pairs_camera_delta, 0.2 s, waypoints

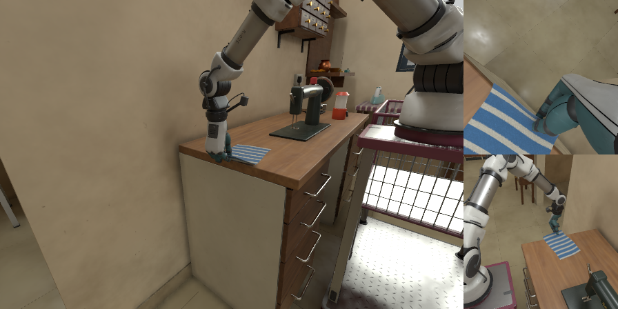R -12 8 692, 30 53 80, -35 84 -42, 0, tips 15 39 125, 17 54 126, 6 43 74, -10 40 66. Camera 1029, -1 -94 -35

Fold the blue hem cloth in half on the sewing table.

position x=+0 y=-2 z=+0 rotation rx=-2.1 ry=-0.4 rz=+1.2 thumb thumb_x=+0 thumb_y=+9 thumb_z=-3 index index_x=+1 index_y=-9 index_z=-3 middle middle_x=+0 middle_y=+0 middle_z=-2 ring ring_x=+0 ring_y=+0 ring_z=-2
